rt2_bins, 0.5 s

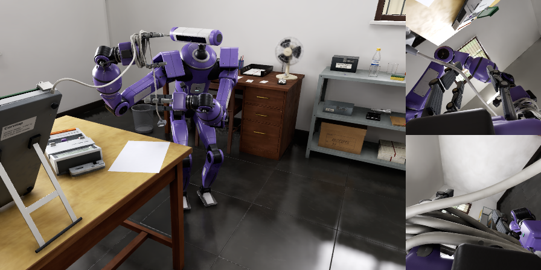R 581 -291 1216, 36 92 14, 13 10 -99, 99. L 507 -335 977, -40 -92 -3, 84 -38 38, 67. Camera 1815 -474 1376, -88 26 -40, 28 96 1

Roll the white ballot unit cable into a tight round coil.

0 128 128 128 128 128 128 48 128 131 138 151 181 138 56
